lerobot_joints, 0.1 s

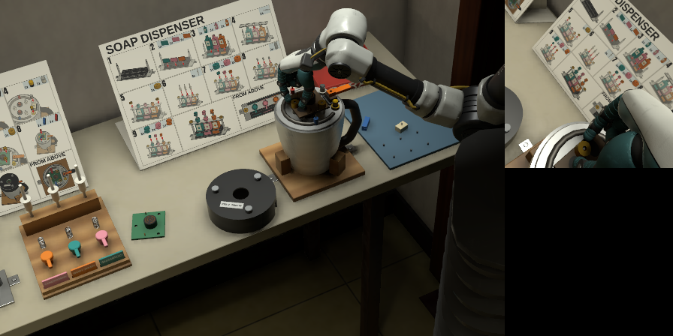R joints 11 17 114 4 -90 33, 475 -330 1006, 5 10 -99, 89 -46 0, 10, tips 14 30 124, 15 66 125, 6 44 63, -10 41 57, -22 40 52. Torso joints 452. Base. Camera 206 1011 2150, 19 -69 -70, -98 -20 -7
{"j1.pos": 11.3, "j2.pos": 17.3, "j3.pos": 113.9, "j4.pos": 4.3, "j5.pos": -89.8, "j6.pos": 33.1, "grip.pos": 11, "thumb_x.pos": 14.3, "thumb_y.pos": 30.0, "thumb_z.pos": 124.4, "index_x.pos": 14.9, "index_y.pos": 66.5, "index_z.pos": 125.5, "middle_x.pos": 6.2, "middle_y.pos": 44.2, "middle_z.pos": 63.2, "ring_x.pos": -10.1, "ring_y.pos": 40.8, "ring_z.pos": 56.9, "little_x.pos": -22.0, "little_y.pos": 39.9, "little_z.pos": 51.8, "t1.pos": 451.7, "forward.pos": 0.0, "left.pos": 0.0, "turn_left.pos": 0.0}

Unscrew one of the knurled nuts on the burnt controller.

{"j1.pos": 16.2, "j2.pos": 5.4, "j3.pos": 106.8, "j4.pos": -21.4, "j5.pos": -95.8, "j6.pos": 49.8, "grip.pos": 11, "thumb_x.pos": 14.4, "thumb_y.pos": 28.4, "thumb_z.pos": 124.3, "index_x.pos": 15.0, "index_y.pos": 65.8, "index_z.pos": 125.4, "middle_x.pos": 6.2, "middle_y.pos": 43.7, "middle_z.pos": 67.7, "ring_x.pos": -10.1, "ring_y.pos": 40.3, "ring_z.pos": 60.4, "little_x.pos": -21.0, "little_y.pos": 38.9, "little_z.pos": 55.3, "t1.pos": 451.7, "forward.pos": 0.1, "left.pos": 0.0, "turn_left.pos": 0.0}
